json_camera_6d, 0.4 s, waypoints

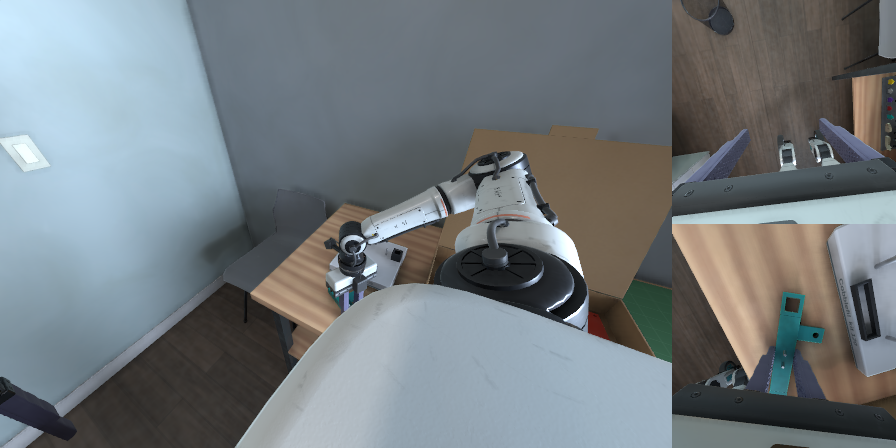R 43 250 648, 2 84 54, 85 -30 44, 32. L -402 310 252, 0 82 57, 50 -49 72, 128. Base. Head -60 34. Camera 591, 0 -82 -57
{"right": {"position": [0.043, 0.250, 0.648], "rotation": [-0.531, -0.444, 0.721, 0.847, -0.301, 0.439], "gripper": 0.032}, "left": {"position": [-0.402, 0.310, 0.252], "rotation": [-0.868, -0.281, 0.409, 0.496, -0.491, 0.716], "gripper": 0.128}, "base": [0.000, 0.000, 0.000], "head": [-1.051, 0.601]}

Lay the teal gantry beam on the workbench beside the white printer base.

{"right": {"position": [0.043, 0.250, 0.649], "rotation": [-0.531, -0.445, 0.721, 0.847, -0.298, 0.440], "gripper": 0.044}, "left": {"position": [-0.402, 0.310, 0.252], "rotation": [-0.868, -0.280, 0.409, 0.496, -0.491, 0.716], "gripper": 0.128}, "base": [0.000, 0.000, 0.000], "head": [-1.049, 0.601]}
